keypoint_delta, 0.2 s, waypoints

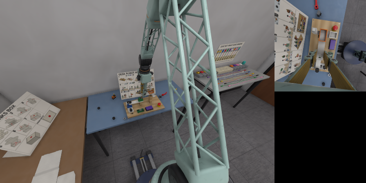R 59 648 712, 0 100 0, 32 0 -95, 30. Base. Camera 826, 0 66 75, 100 0 0

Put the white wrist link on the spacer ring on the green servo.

R499505500511500472492500528 B500500500
